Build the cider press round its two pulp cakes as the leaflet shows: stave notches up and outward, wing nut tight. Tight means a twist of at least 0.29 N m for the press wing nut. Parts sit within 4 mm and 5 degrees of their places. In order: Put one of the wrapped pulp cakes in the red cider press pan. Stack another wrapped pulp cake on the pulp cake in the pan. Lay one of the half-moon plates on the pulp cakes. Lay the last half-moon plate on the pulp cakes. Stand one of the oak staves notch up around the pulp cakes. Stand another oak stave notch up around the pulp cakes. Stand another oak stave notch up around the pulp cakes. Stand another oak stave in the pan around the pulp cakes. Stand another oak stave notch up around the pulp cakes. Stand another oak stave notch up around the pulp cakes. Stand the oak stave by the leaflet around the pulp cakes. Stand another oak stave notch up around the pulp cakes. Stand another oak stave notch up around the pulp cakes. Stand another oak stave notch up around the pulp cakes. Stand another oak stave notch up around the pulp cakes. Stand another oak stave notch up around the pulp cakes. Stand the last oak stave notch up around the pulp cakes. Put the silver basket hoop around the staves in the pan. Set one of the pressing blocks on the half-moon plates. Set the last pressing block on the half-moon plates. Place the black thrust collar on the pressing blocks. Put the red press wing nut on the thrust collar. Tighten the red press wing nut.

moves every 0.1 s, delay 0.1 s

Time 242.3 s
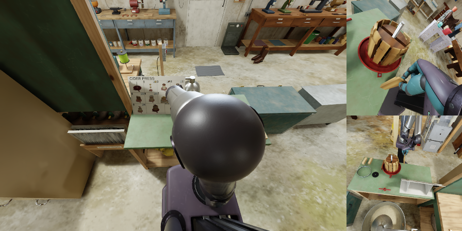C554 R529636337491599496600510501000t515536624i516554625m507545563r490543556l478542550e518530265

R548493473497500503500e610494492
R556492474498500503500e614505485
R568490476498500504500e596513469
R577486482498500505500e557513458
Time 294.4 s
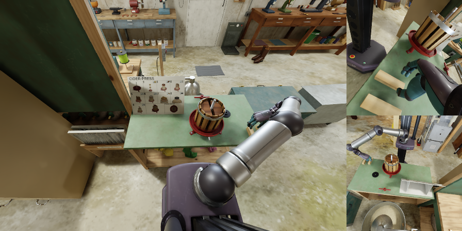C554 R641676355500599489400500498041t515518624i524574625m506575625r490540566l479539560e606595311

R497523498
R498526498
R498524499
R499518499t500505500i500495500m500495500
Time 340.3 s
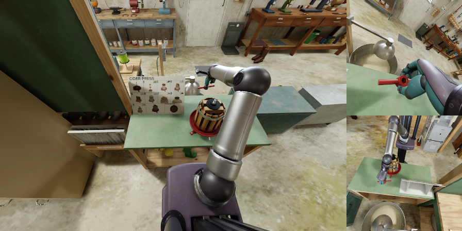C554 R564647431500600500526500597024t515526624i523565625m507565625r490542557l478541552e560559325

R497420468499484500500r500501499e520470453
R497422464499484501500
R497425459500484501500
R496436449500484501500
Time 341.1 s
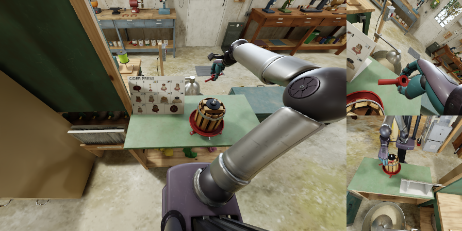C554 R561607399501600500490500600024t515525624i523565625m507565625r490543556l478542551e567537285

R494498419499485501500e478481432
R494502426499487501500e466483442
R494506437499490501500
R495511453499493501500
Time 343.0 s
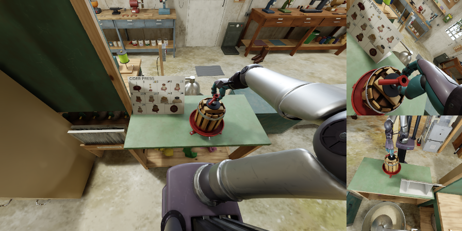C554 R559615368503600501471500596024t515525624i523565625m507565625r490543556l478542551e555530261

R500506499
R500505499
R501504499
R501502500
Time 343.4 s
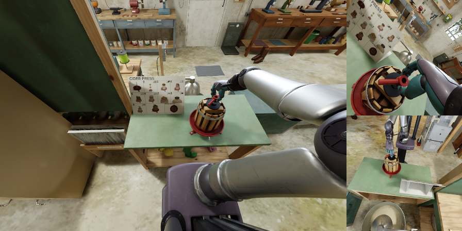C554 R559617368503600502471499596024t515525624i523565625m507564625r490543556l478542551e556531262

hold
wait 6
R501501500501517501500
R501501500501534501500
R501501500501550500500e397493511
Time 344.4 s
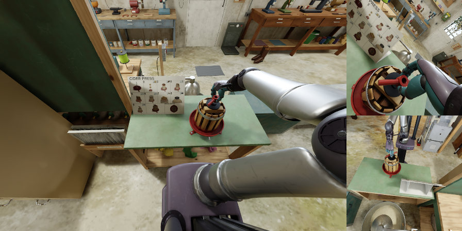C554 R558617368502600502484499599024t515525624i523565625m507564625r490543556l478542551e548529262

R500500500501558500500t503529490i499487496e384503518
R501500500502558500500e390513521
R501498500502543500500
R501496500e458509509
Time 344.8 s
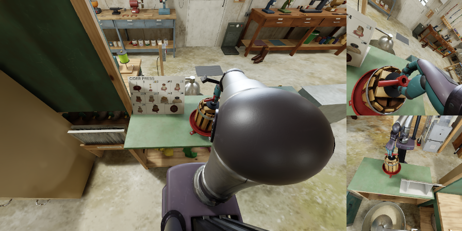C554 R559617368503600501536498593024t514525624i524564625m507565625r490543556l478542551e523529266

Re485504503
hold
hold
Rt506529490m498486494
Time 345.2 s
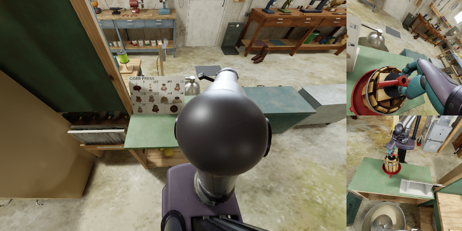C554 R559617368503600501549498587024t513525624i524564625m507565626r490543556l478542551e512532268

hold
hold
hold
R501499501t504521494i498491497m500491496
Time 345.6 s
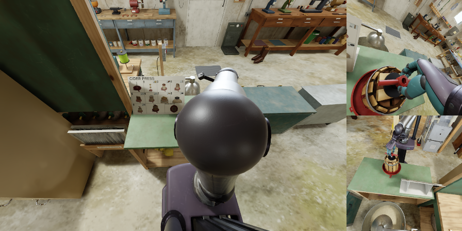C554 R559617368503600501549498587025t514525624i524565625m506565626r490543556l478542551e512532268

Rt501506499i500497499m500497499e504499500
R501500501t500499500i500501500m500501500
Rt500497500i501504500m500504500
R500500500t500496499i500506500m500507500r500500501
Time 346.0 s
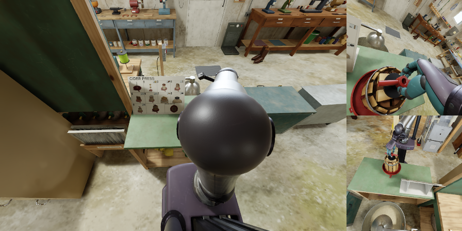C554 R559617368503600501549497587029t514522625i524566625m506566626r490543556l478542551e513532268

R500499499t501494499i500509500m500511499r500498503l500498504
R500493499m500507500r500498506l500499503e505499495
R501487499t501498500r500499504l501498504e509498491
R501481499t500501500r500500502l501499504e512497488
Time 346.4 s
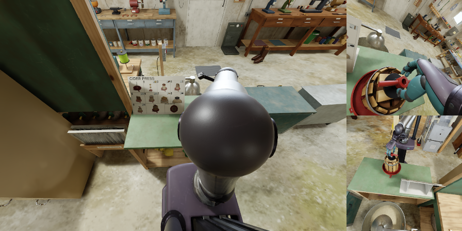C554 R559616368503600501549497587043t515516624i524574625m506575625r490541560l478540554e513531267

R501479497500499500500t500507501i500494500m500494500r500500505l501499505e512497486
R502483491500492500500t500513501i500489501m500488500e516496482
R504489484499485501500i500489500m500487499l500500502e516497479
R508496476499479501500t500512500i499488500m500487500
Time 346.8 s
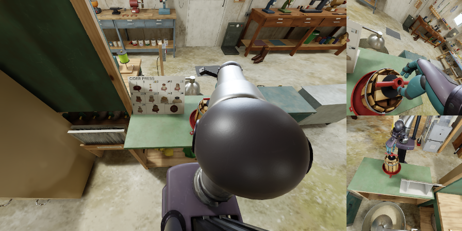C554 R559610366503600502543497590023t515527625i524566626m506565625r490541566l479539560e519530261

R509500472499476501500t500505500i499493500m500495500
R506503472499475501500t500504500i500495500m500496500
R501506476500474501500t500501500
R492512483500474501500t501508497i500496498m500495498r500500499l500500499
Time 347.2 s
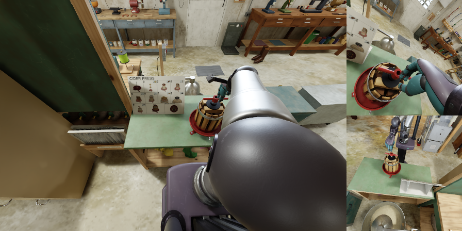C554 R561610359502600501522499598011t515532625i524558626m506559625r490541566l479539560e520530257

R486517492500474501500t500504500i500499500m500499500r500499500l501500500
R482521498499475501500t501507498i499496499m500497499r500500499l500500499
R483519502499476501500t501511496i499494498m500496498r500500497l500500498
R488514502499482501500t500499500i500501500m500501500r500500501l500500501
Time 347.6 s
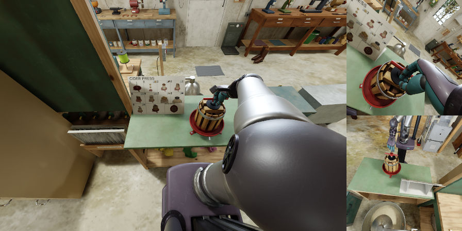C554 R557615356501600501494499600001t516539623i523555625m506555624r490540565l479539559e524530256

Rt499495502m500505502l500500501
R498503500500496500500m500507503r500500502
Rm500508504
Rm501509504
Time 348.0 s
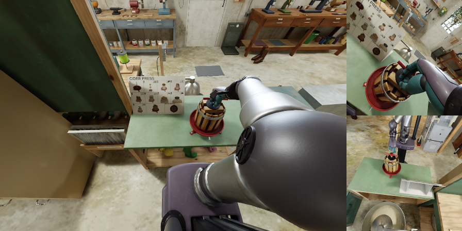C553 R554617357500600501481499598004t515536624i524557625m506554624r490540566l478539560e528529258

hold
R497502504m501508503
R487501514m500507502
R478501526m500507502
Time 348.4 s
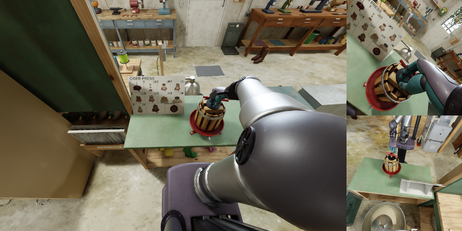C553 R553618358500600501481499598007t515536625i524557625m507559626r490540566l478539560e529529258

R479501538m500504501
R487500545m500501500
R503500547m500499500
R518500544m500498499
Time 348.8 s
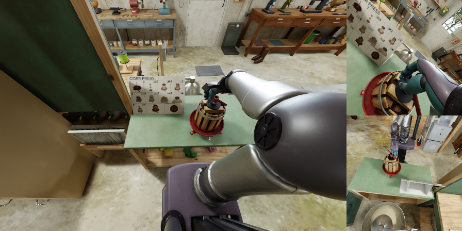C554 R548618368500600500481500598008t515536625i524557625m506560626r490540566l478539560e536528263

R533500534m500498499
R542501521
R547500505m500499500e524504509
R547500489
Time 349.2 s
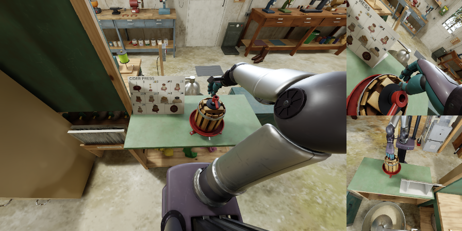C554 R559618379500600500482500598006t517536625i524557625m506558625r490540566l478539560e549530274

R541500473
R530500461
R513500454t498498500
R497500452t498498500
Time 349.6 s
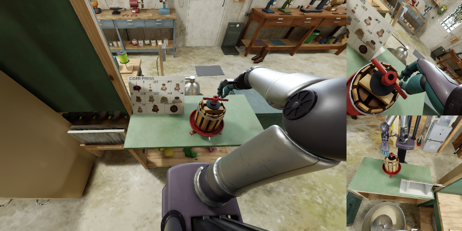C554 R569618371500600500482500598004t515538624i524557625m506557625r490540566l478539560e549530271

R480501456
R467501465
R457501478t500498501
R450501493t501500501i501502501
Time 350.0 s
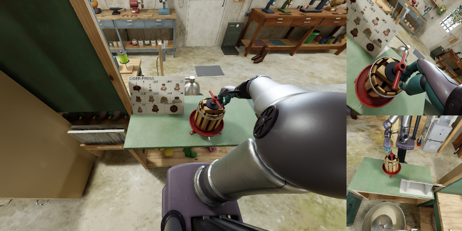C554 R562619358501600501482499598005t514536624i523556625m506555625r490540566l478539560e531528262

R451501511t501500500
R455503527m501509503
R469504541m501513505
R486502547m501506502
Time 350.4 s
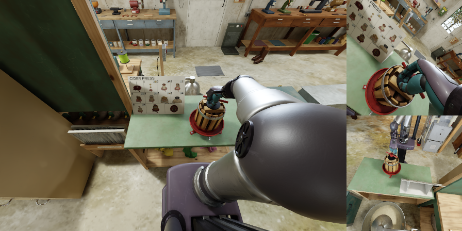C554 R549619363501600500482500598006t515536624i524558626m506556625r490540566l478539560e532528261

R504500547m500502501
R519499543
R533500534
R543500521e538507518
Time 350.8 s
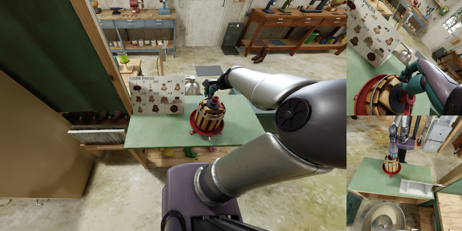C554 R552619377500600500481500598006t515536624i524558626m506558625r490540566l478539560e549530271

R548501504
R546500487
R539500471
R527500460m500499500
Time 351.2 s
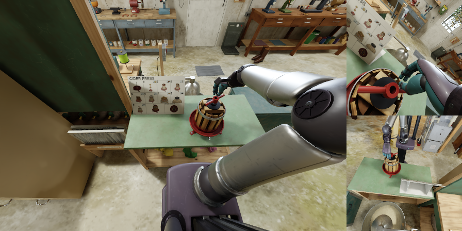C554 R566620376500600500482500598006t516537624i524558626m506558626r490540566l478539560e555531271

R512500453
R496500452
R479501457t499498501
R466501466
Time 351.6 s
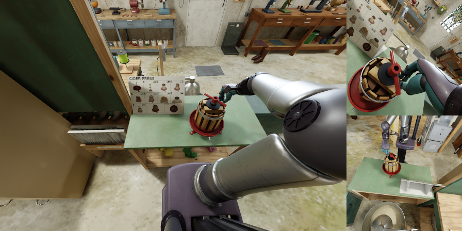C554 R568620362501600501482499598005t514537624i524557626m506557626r490540566l478539560e541528264

R456501480t500498501
R450501496t501500500
R451502513m501503501
R456504528m501510504
